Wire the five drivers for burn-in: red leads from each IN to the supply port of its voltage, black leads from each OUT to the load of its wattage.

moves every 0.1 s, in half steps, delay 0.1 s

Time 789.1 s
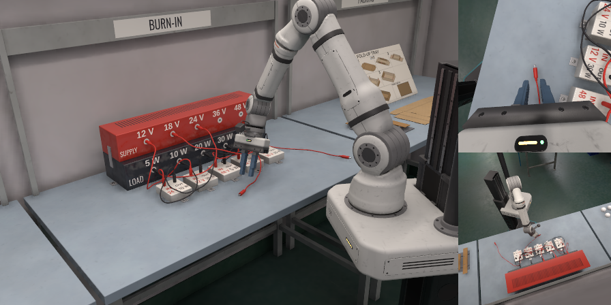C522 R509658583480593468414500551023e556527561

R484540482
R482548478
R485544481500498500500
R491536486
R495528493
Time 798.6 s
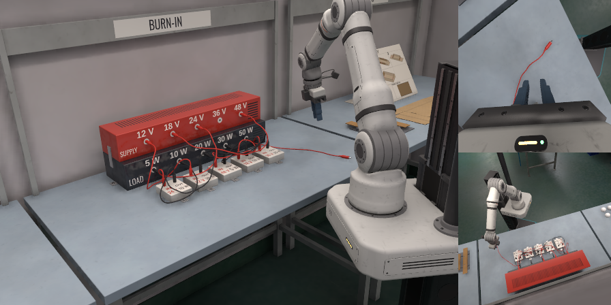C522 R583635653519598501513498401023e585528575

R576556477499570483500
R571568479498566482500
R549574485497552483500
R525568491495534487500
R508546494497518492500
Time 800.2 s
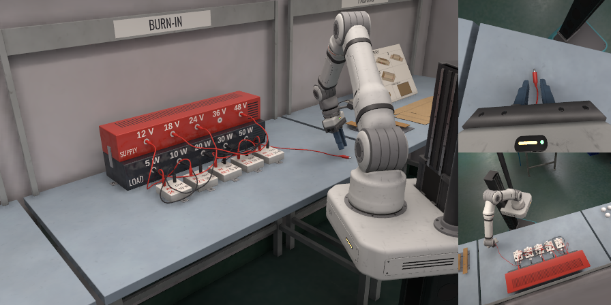C522 R606663645532593480447500415023e590542592

R512536492500498500500
R508528494
R503520497
R500514500
hold
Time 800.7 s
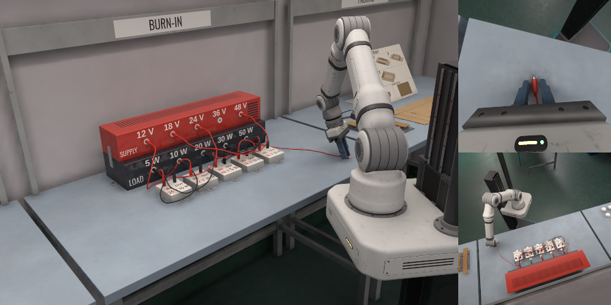C522 R608671643532593480448500415023e592546595

hold
R500502500500500500477
hold
hold
hold
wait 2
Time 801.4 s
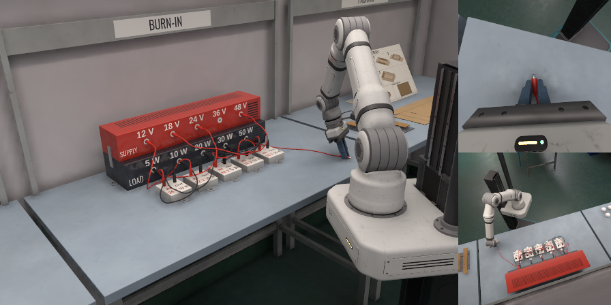C522 R608672643532593480448500415011e591546595

hold
hold
R500496500
R497484500501498501500
R489454500503492503500
R475426501503482506500
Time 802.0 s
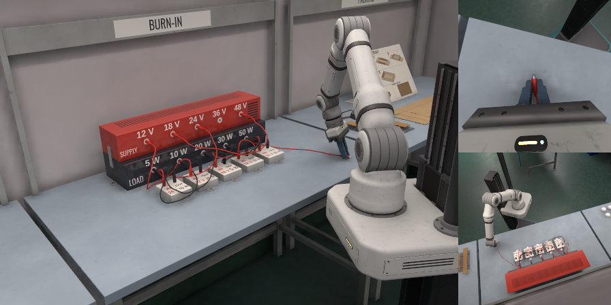C522 R608670644532593481449500414011e591545595

R446418499500462511500
R422422499501444514500
R409438498499436516500
R407456498496434516500
R408472499496432513500
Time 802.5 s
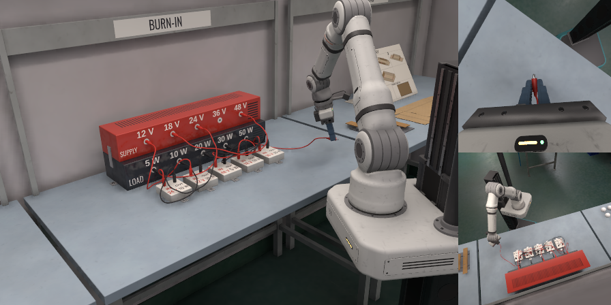C522 R592651643527596494486498401011e586531580

R408478499496430513500
R411480499498432511500
R414482499497432509500
R414484499497430509500
R415484498500430508500
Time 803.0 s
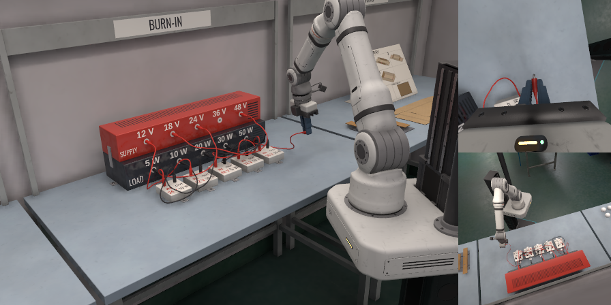C522 R567644643517598505550496413011e578527572

R415482498503432508500
R415480498505432507500
R412482501506432505500
R412482501504430504500
R411482499507430504500
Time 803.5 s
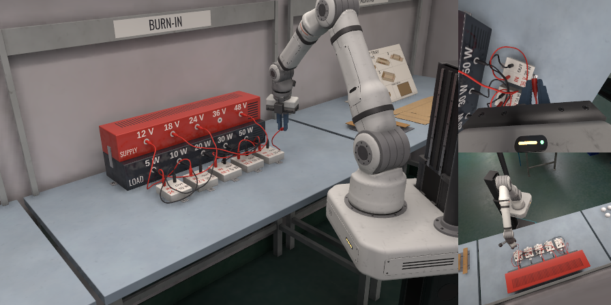C522 R544640643504599515592502462011e572525567

R409482498510432504500
R404480501513432504500
R398484507514432502500
R392488520517434502500
R391494532517436502500
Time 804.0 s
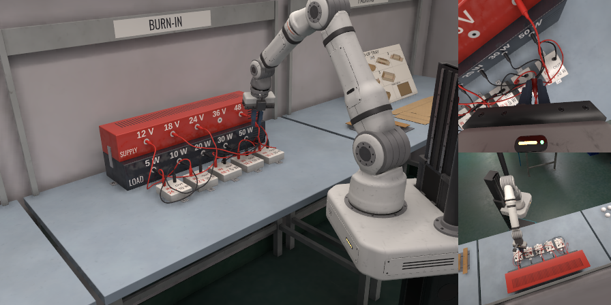C522 R518635644489597522596505527011e565526565

R403504546517450502500
R421510555514468502500
R448510547507484501500
R472510534
R488506519
